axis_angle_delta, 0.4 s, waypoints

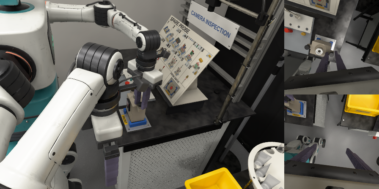R 230 -349 224, 0 0 -100, 0 -100 0, 128. L 423 -112 144, 0 0 -100, 39 -92 0, 26. Base. Camera 179 -633 653, 33 70 -63, 93 -35 9

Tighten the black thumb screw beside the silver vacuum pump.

right position: 0.0 0.0 0.0
left position: 0.0 0.0 0.1; rotation: 0.00 0.00 1.00 53.1
base: 0.0 0.0 0.0
